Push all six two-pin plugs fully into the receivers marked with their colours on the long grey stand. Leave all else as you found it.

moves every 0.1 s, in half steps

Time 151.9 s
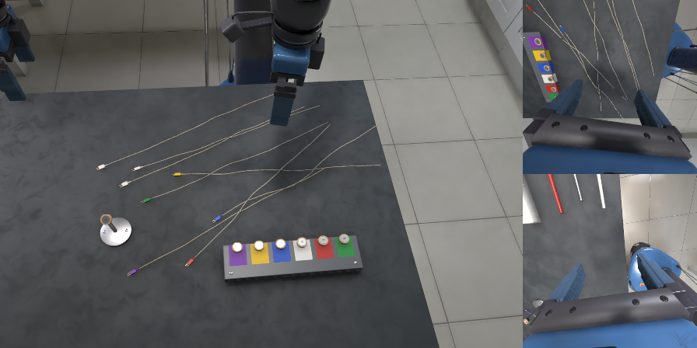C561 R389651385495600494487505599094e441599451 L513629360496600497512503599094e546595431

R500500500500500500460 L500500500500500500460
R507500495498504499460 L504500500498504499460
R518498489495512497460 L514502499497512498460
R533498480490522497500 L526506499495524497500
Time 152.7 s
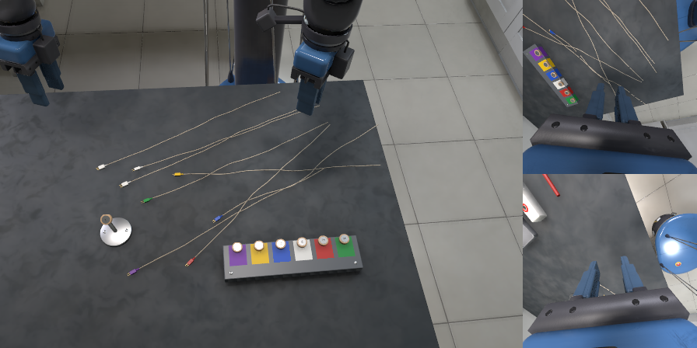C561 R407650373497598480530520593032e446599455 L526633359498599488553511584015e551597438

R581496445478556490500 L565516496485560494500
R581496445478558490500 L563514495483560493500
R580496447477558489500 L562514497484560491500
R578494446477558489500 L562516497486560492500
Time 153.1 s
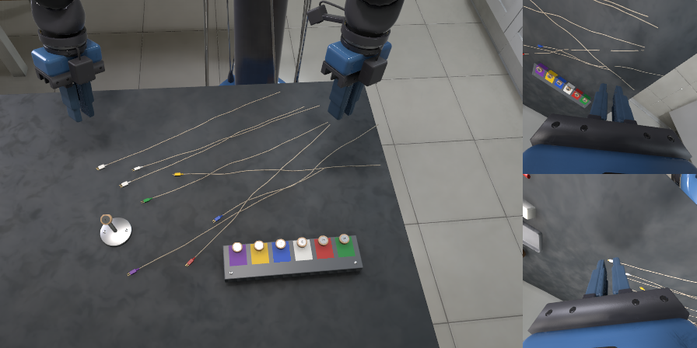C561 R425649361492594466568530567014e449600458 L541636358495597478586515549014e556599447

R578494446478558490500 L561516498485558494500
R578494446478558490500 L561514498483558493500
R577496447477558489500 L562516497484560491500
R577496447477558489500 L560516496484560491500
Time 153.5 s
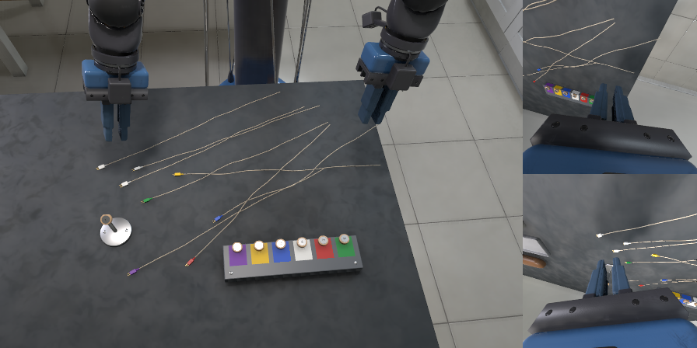C561 R442648349481588457592532525014e451600456 L554640358488595470599514504014e559600453

R577494447478558490500 L559514497486560492500
R576494449478558490500 L561516498486560492500
R576494449477558489500 L561516498483560493500
R578496450478558487500 L554514499486554492500
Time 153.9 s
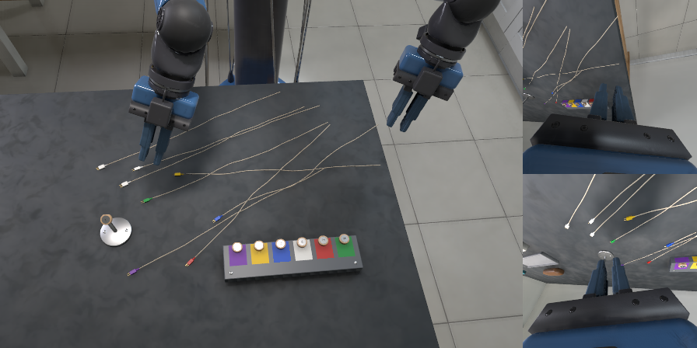C561 R459647338467582453594524477014e456598444 L568643357478592467591507459014e560600454

R576496452479556488500 L547512499488546493500
R576494452478556490500 L537508501491536495500
R576494452478558490500 L525506501493526496500
R570496455481554489500 L514504499497516498500
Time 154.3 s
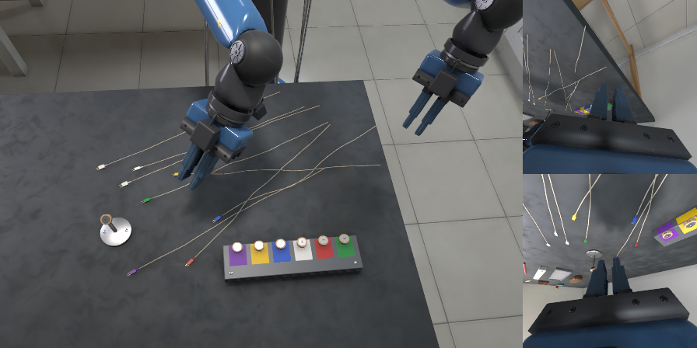C561 R477646327454578457576510436014e468590426 L575645357473590467578501437014e562600451

R561496463483546490500
R547496474486536492500
R531498483491524495500 L499498502
R517498491495514497500
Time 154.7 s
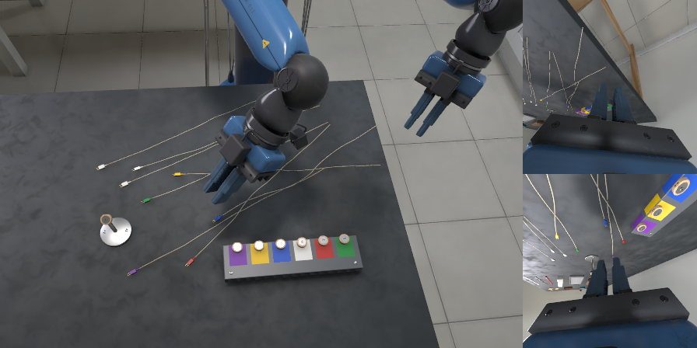C561 R486646322447576463559501419014e480578411 L575645357473591468577501436014e562600450

hold
hold
hold
hold
hold
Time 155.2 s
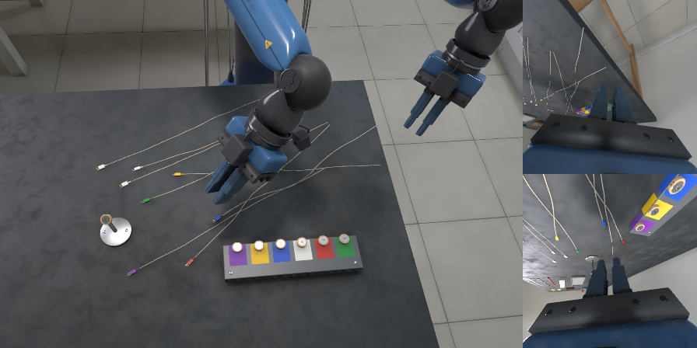C561 R486646322447576463558500418014e481576410 L575645357473591468577501436014e562600451

hold
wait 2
Re498514503 Le499510502
R500498500e496524507 L500498500e500518500
Re495530509 Le501522498
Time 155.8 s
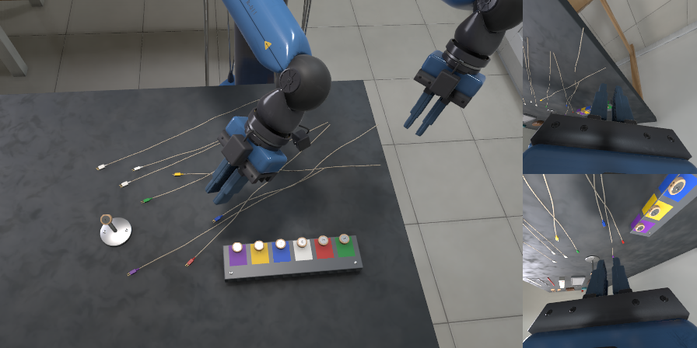C561 R486646322447577463558500418014e480579411 L575645357473591467577500436014e562602450

Re496532507 Le501526498
Re496538507 L500498500e502530497
Re496542507 Le503534495
Re496544507 Le501536494
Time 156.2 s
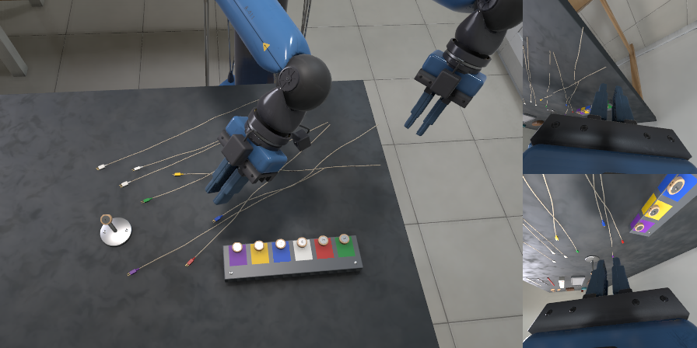C561 R486646321448577463558500418014e479587413 L575645357473591467577500436014e562608449

Re497544505 Le502538492
Re498542503 Le503538490
Re499542502 Le503538490
Re500540500 Le504538489
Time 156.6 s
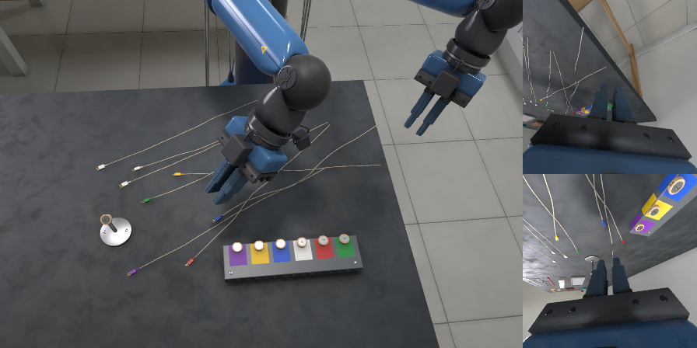C561 R486646322448577463558500418014e479597414 L575645357473591467577500436014e563617447

Re500540500 Le503538488
Re501538498 L500500500e505538487
Re501536498 Le505536487
Re501532498 Le505532487
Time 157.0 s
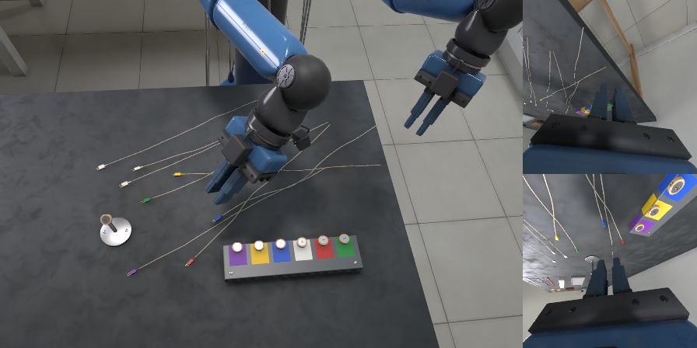C561 R486646322448577463558500418014e479606413 L575645357473591467577500436014e564625444

R500500500e501526498 Le502526489
Re501520498 Le502520492
Re501514498 L500502500e501514494
Le502510497
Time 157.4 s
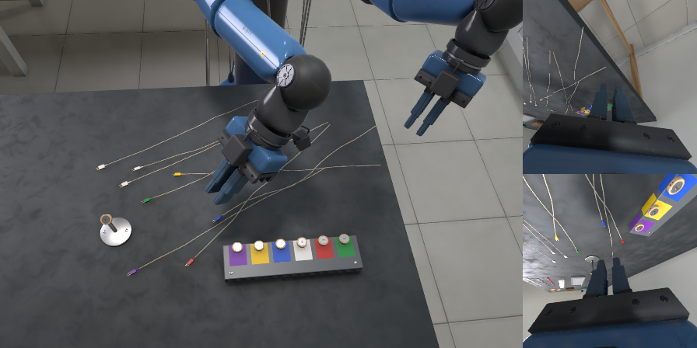C561 R486646321447577463558500418014e479611413 L575645357473591467577500436014e565630442

hold
hold
hold
R499512502 L499500502
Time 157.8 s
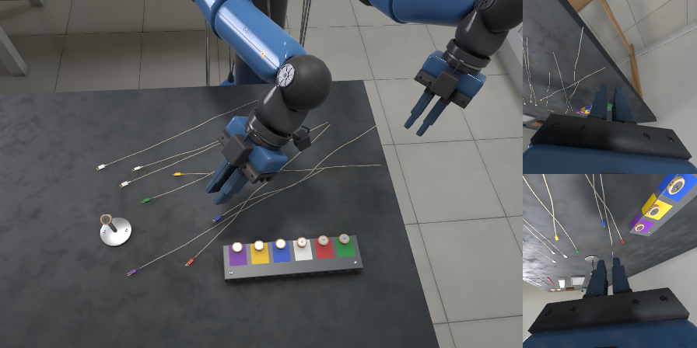C561 R486646321447576463558500418014e479611413 L575645357473591468577500436014e565630442

R499522502
R497536501
R498546499500498500500
R497550501
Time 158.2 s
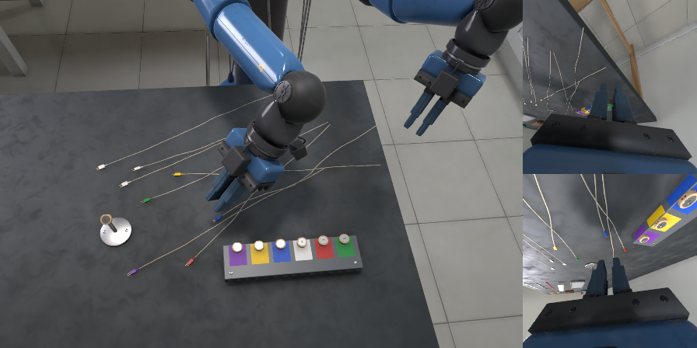C561 R486655322447576463558500419014e479612414 L575645357473591468577500436014e565630442

R497548501
R497540501
R499528502
R500516500
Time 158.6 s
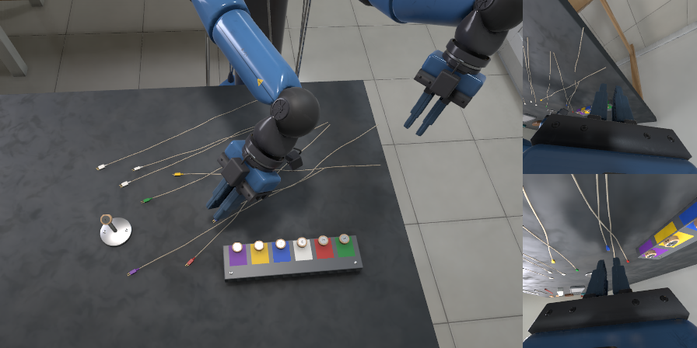C561 R485663322447576463558500419014e478612414 L575645357473591468577500436014e565630442

R500510500
hold
hold
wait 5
R497508498500496500500
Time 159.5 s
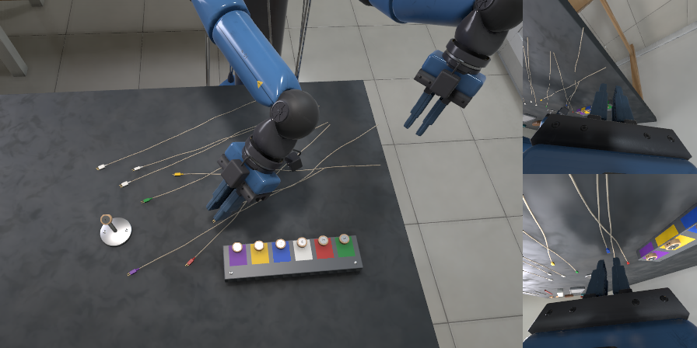C561 R485663322448576463558500419014e478612414 L575645357473591468577500436014e565630442

R493518496499492497500
R495522497499494497500
R497518498500496500500
R498512499
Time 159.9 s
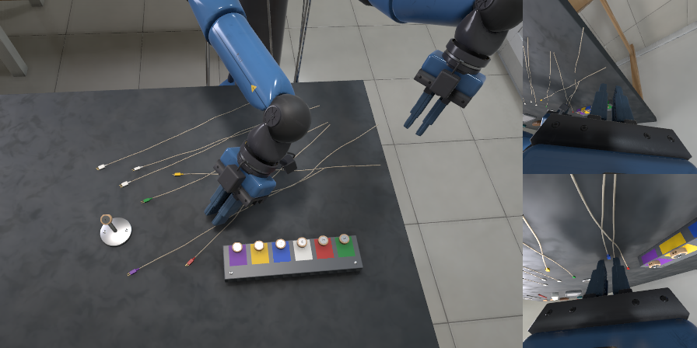C561 R484668321450577460562500421014e477613415 L575645357473591468577500436014e565630442

R500508500
hold
hold
R500500500500500500486
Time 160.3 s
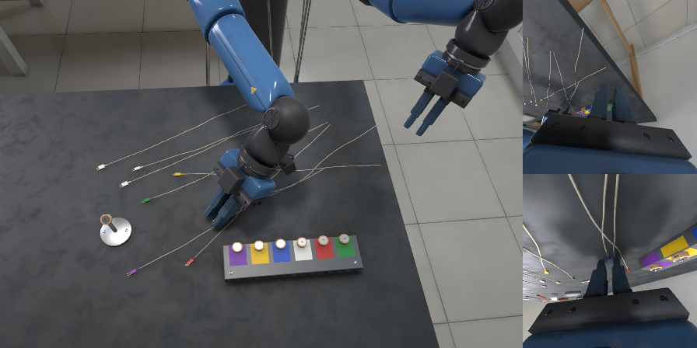C561 R484669321450577460562500422014e477613414 L575645357473591468577500436014e565630442

hold
hold
hold
hold
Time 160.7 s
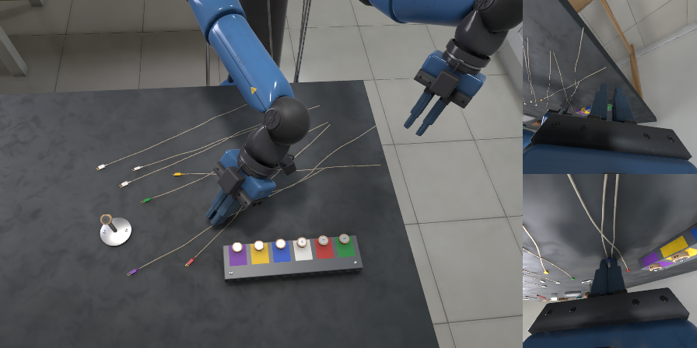C561 R484669321450577460562500422005e477613414 L575645357473591468577500436014e565630442

hold
hold
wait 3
R503488502
R507474504500496500500
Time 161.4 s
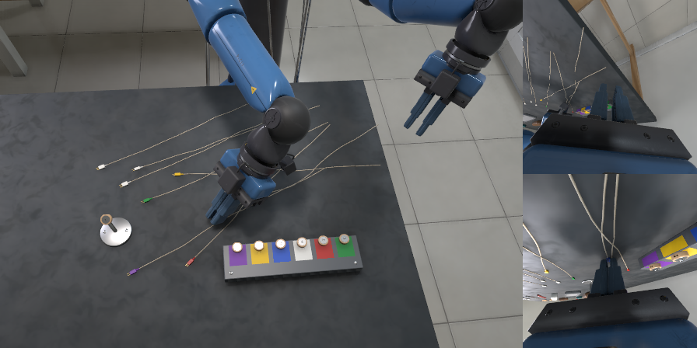C561 R485668321450577460562500422005e477613415 L575645357473591468577501436014e565630442

R518466501500484500500
R528464495500472500500
R537468492500462500500
R544476491500456500500
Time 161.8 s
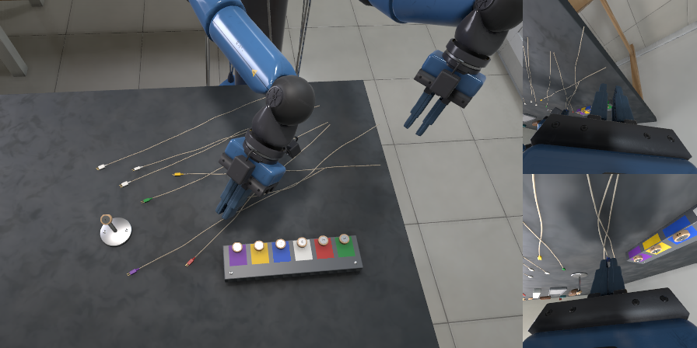C561 R491660320459577451577500436005e476616419 L575645357473591468577501436014e565630442

R547484490499454502500
R547490490497452501500
R547498490498452499500
R547500490500454500500
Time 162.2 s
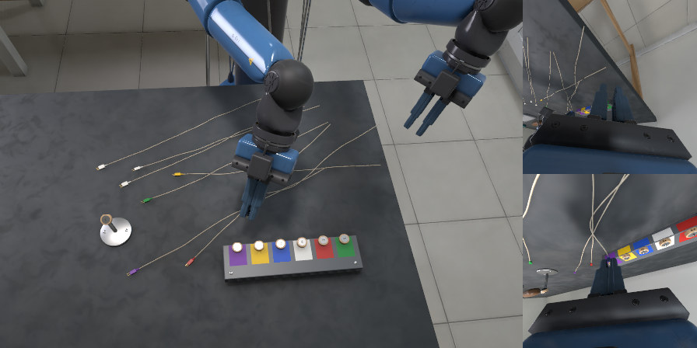C561 R501658318479576439595500467005e474619423 L575645357473591468577501436014e565630442

R546502492500454500500
R546506492501454498500
R538508490501460498500
R530510488500470500500
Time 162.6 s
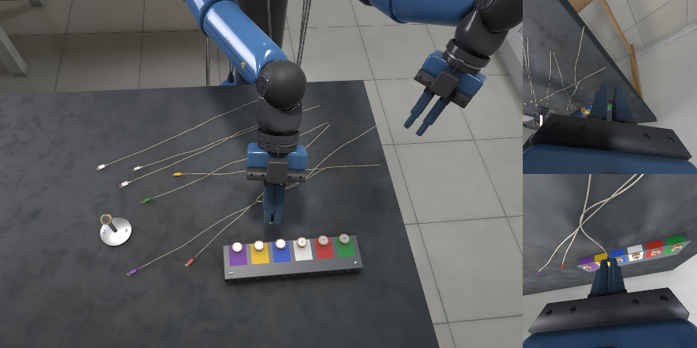C561 R511659316500577436600500501005e473620424 L575645357473591468577500436014e565630442

R518514485500482500500
R508516482500492500500
R504512486
R502506492
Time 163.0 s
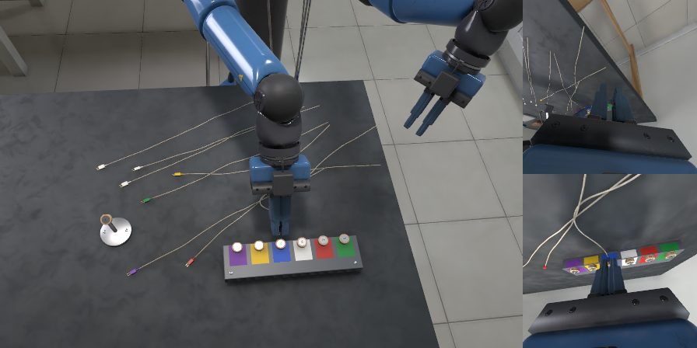C561 R514663313506577436600500509005e474618421 L575645357473591468577500436014e565630442

hold
hold
R499500502
hold
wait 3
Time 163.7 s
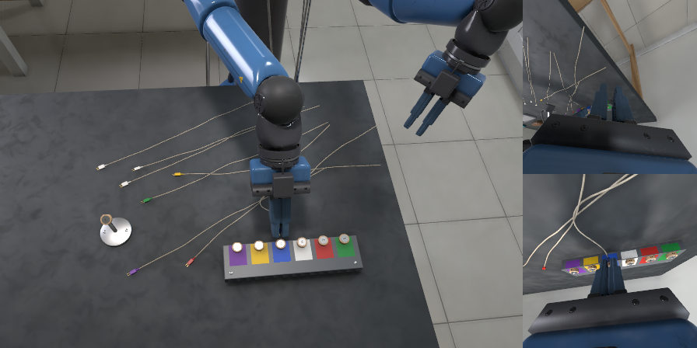C561 R514663312506577436600500509005e474618421 L575645357473591468577500436014e565630442

R499498497
R501498494498498499500
R501498494
R500500496
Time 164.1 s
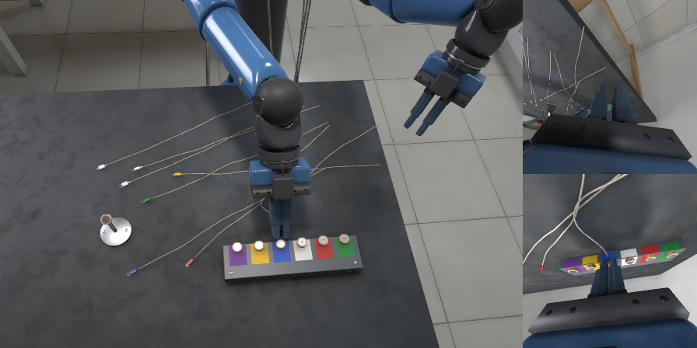C561 R514663311507576436599500510005e474618420 L575645357473591468577500436014e565630442

R500500496
R500500493
R501500491
R502500489
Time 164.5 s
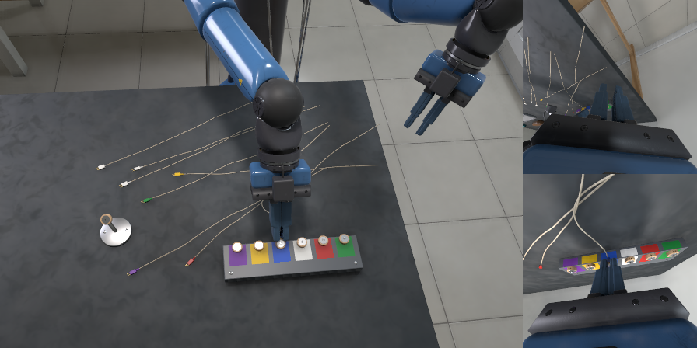C561 R514663310507577436599500510005e474617419 L575645358473591467577500436014e565630442

R501500487
R501500487
R501502487
R501502487
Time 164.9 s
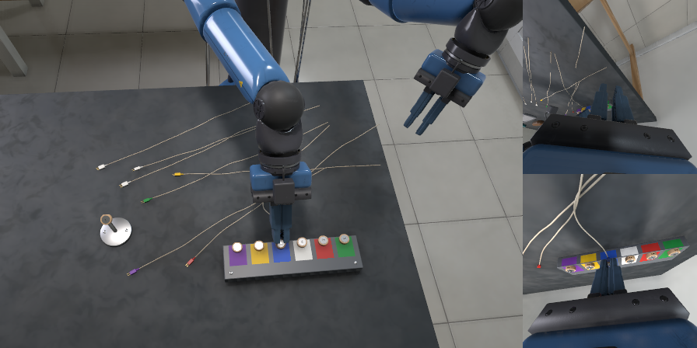C561 R514663309506577436599500510005e474616418 L575645358473591467577500436014e565630442

hold
hold
hold
R500500493
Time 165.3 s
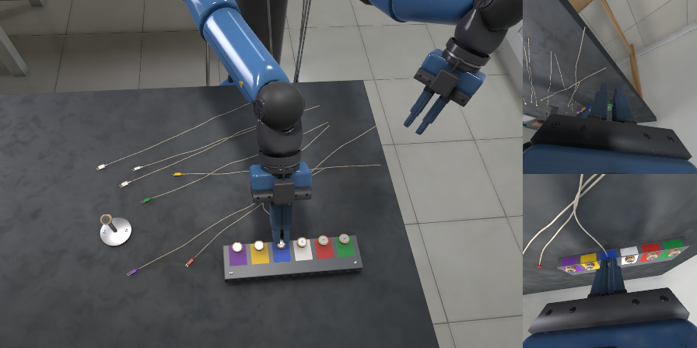C561 R514663309506577437599500510005e475616418 L575645358473591467577500436014e565630442

R501500498498500499510
R500498500498500499509
hold
hold
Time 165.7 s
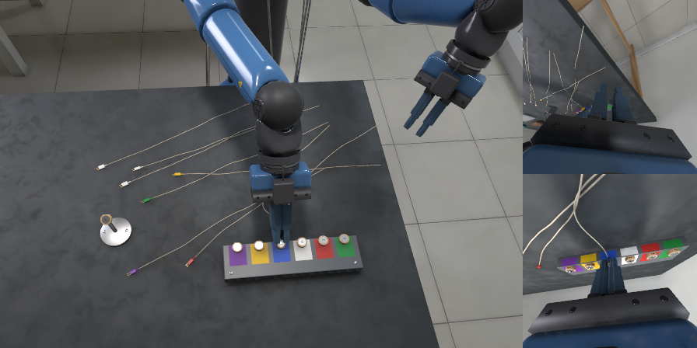C561 R514663309507577436599500510010e474616418 L575645357473591468577501436014e565630442

R500500500
L500500500
R499498502
R499488506
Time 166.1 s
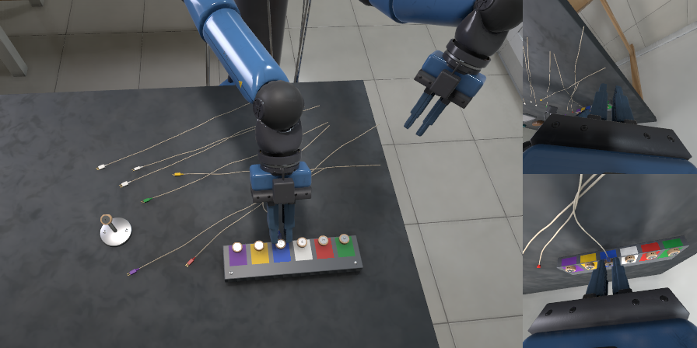C561 R514663309507576436599500510014e474617419 L575645357473591468577501436014e565630442

R496480511500504500500
R478478510500514500500
R459480504500524500500
R441490491500536500500
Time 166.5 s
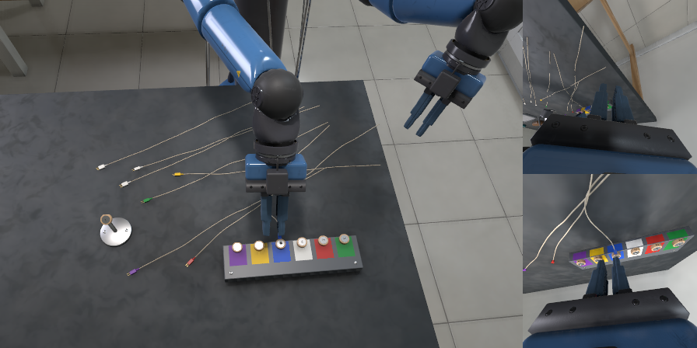C561 R509658311500576435600499500014e473618420 L575645357473591468577500436014e565630442

R430498480500542500500
R428500477500544500500 L500500500
R428500477502546501500
R427504478502546501500
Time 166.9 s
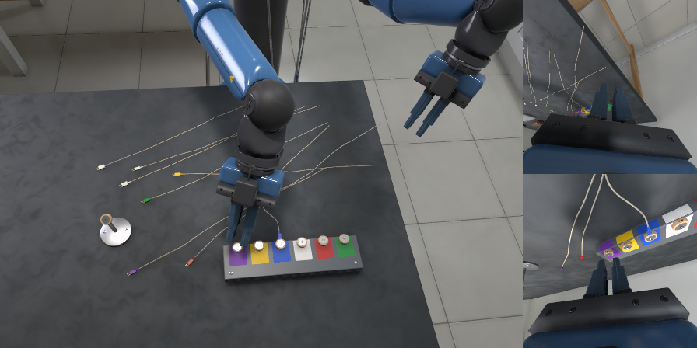C561 R493658306479577440594500466014e473614415 L575645357473591468577500436014e565630442

R428508481499544502500
R437514484499540502500
R446518485500534500500
R460516489500524500500
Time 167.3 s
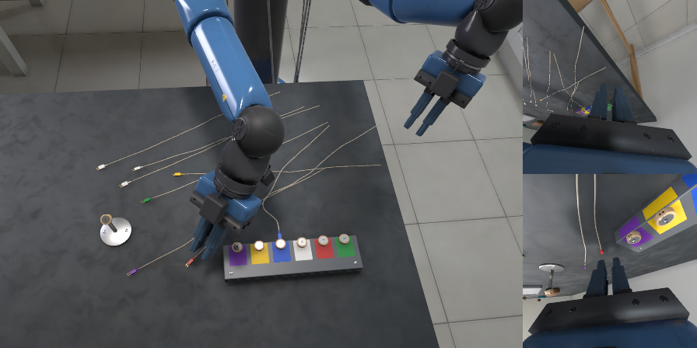C561 R479661302461577449579500439014e473608406 L575645357473591468577500436014e565630442

R472512493500516500500
R483508497500510500500
R491504499500506500500
hold
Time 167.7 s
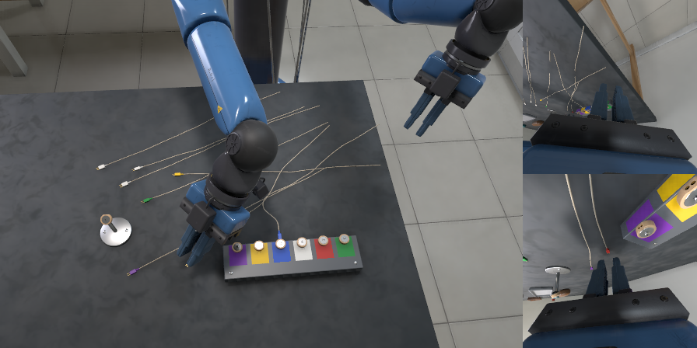C561 R475664301456577453574500432014e473605403 L575645357473591468577500436014e565630442

R500500500
hold
hold
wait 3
R497508498500496500500
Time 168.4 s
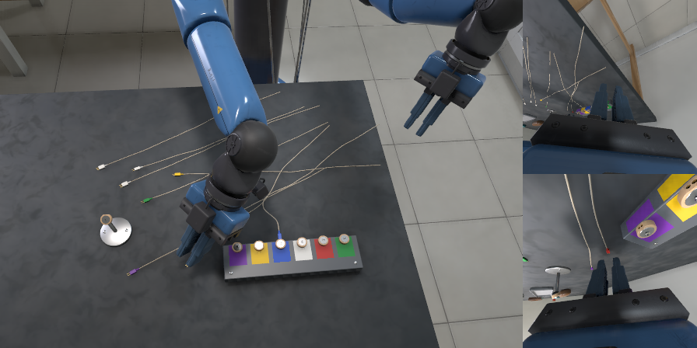C561 R475664301456577453573500432014e473605403 L575645357473591468577500436014e565630442

R494518494500494500500
R496520495500494500500
R498516496500496500500
R498512499
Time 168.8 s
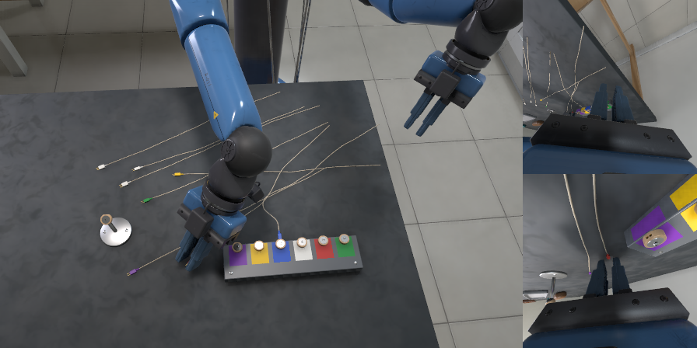C561 R474668300458577451576500435014e473604402 L575645357473591468577500436014e565630442

R500506500
R500502500
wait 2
R500500500500500500486
hold
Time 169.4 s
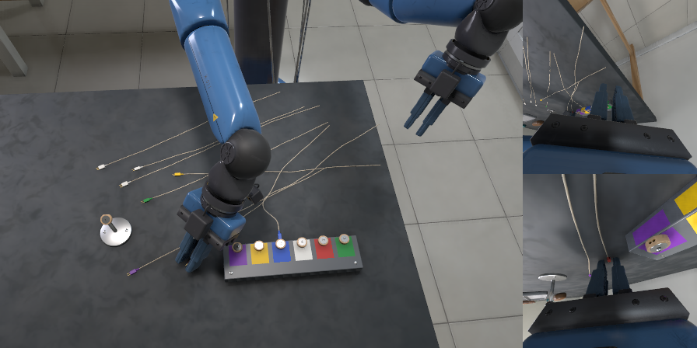C561 R474669300458577451576500435014e473604402 L575645357473591468577500436014e565630442

hold
hold
hold
hold
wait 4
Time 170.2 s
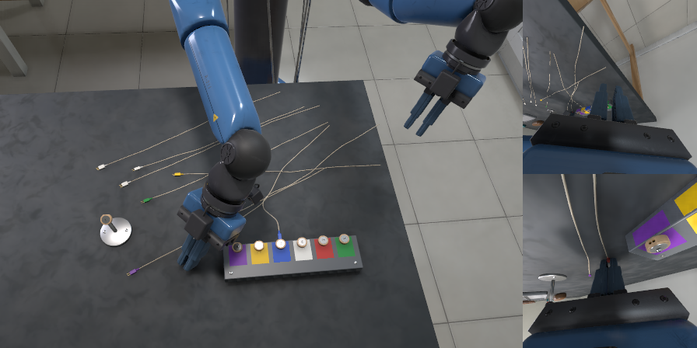C561 R474669300458577451576500435005e473604402 L575645357473591468577500436014e565630442

R502486504
R508472507500498500500
R526462511500490500500
R548458516500482500500
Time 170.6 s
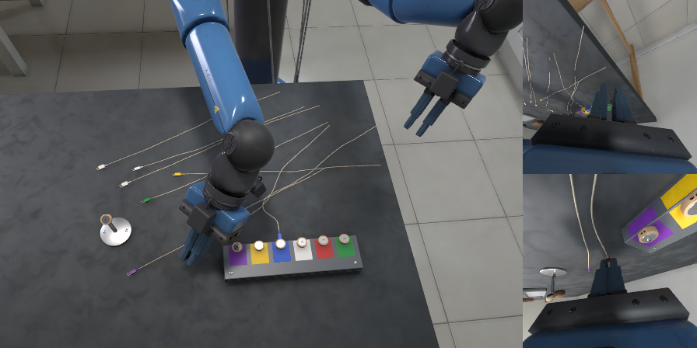C561 R476663301460577449579500438005e473607405 L575645357473591468577501436014e565630442

R572456523500472500500
R587460525500466500500
R597470528500462500500
R601482529500460500500
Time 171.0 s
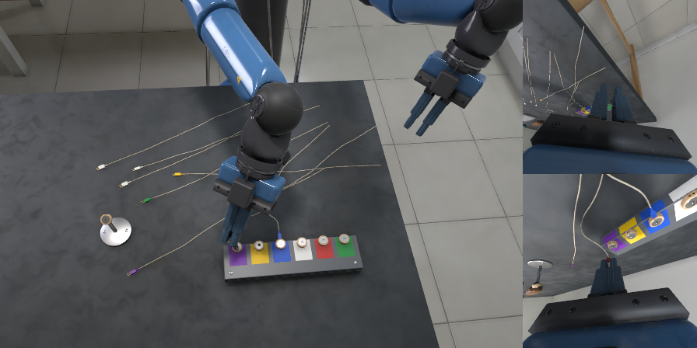C561 R495655307474577441591500460005e476613413 L575645357473591468577501436014e565630442

R601494529500460500500
R601504529500460500500
R603514530500460500500
R600522528498460499500
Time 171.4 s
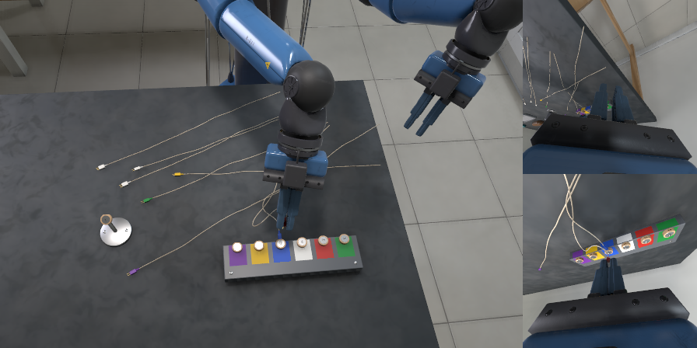C561 R518655313493577436599500489005e480615419 L575645357473591468577500436014e565630442

R583524520498466499500
R561524510501476498500
R536522498501486498500
R514520487500494500500
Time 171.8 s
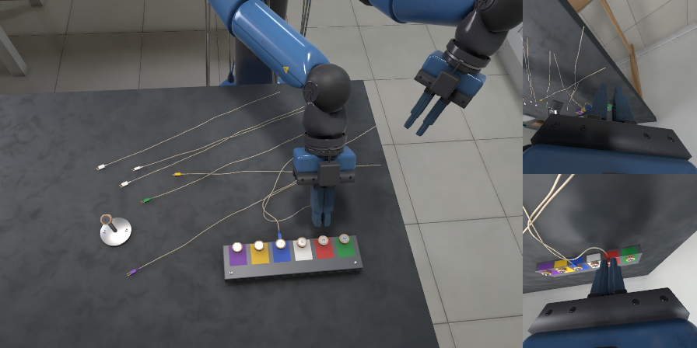C561 R532661316506576436600500509005e483614419 L575645357473591468577500436014e565630442

R504514486
R501506491
hold
hold
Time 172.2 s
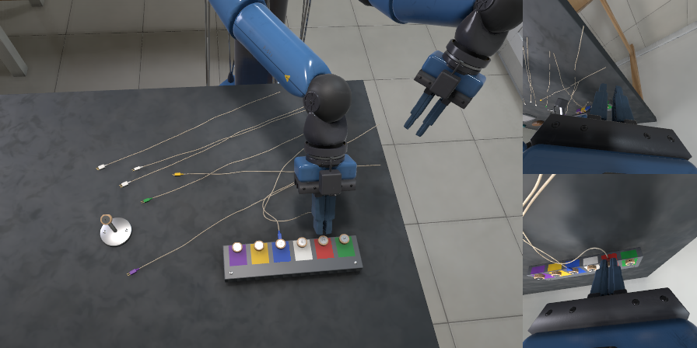C561 R533663314506576436600500509005e484612417 L575645357473591468577500436014e565630442

hold
hold
hold
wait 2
R499500497
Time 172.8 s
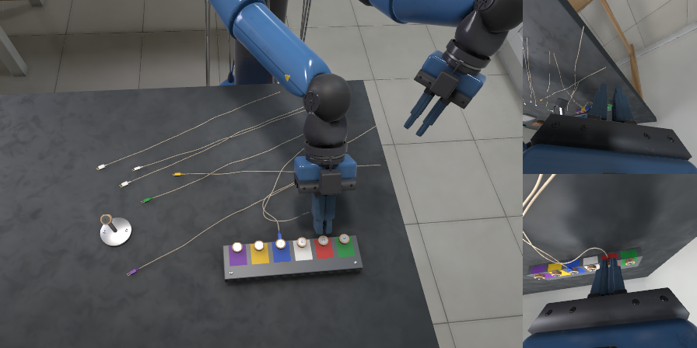C561 R533663314506576436600500509005e484612417 L575645357473591468577501436014e565630442

R500500496
R501498494
R500498496
R500500496
